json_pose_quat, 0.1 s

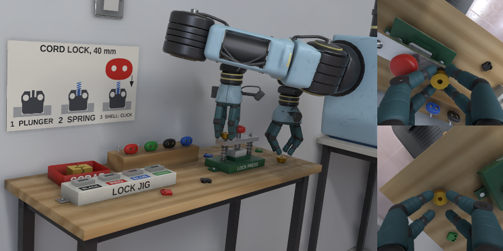R 332 -77 42, 0 0 -100, 57 82 0, 18, tips 19 -17 131, 19 17 131, -19 17 131, -19 -17 131. L 376 144 102, 0 0 -100, -49 87 0, 12, tips 19 15 131, 19 -13 131, -19 -15 131, -19 15 131. Base. Camera -417 1114 360, 68 -71 -19, -71 -70 9
{"right": {"position": [0.332, -0.077, 0.042], "rotation": [0.001, 0.301, 0.954, 0.000], "gripper": 0.018, "thumb": [0.019, -0.017, 0.131], "index": [0.019, 0.017, 0.131], "middle": [-0.019, 0.017, 0.131], "ring": [-0.019, -0.017, 0.131]}, "left": {"position": [0.376, 0.144, 0.102], "rotation": [0.001, -0.255, 0.967, 0.000], "gripper": 0.012, "thumb": [0.019, 0.015, 0.131], "index": [0.019, -0.013, 0.131], "middle": [-0.019, -0.015, 0.131], "ring": [-0.019, 0.015, 0.131]}, "base": [0.000, 0.000, 0.000]}

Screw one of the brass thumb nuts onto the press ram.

{"right": {"position": [0.332, -0.077, 0.041]}, "left": {"position": [0.377, 0.143, 0.102], "rotation": [0.001, -0.264, 0.965, 0.000], "gripper": 0.014, "thumb": [0.019, 0.014, 0.131], "index": [0.019, -0.016, 0.131]}}
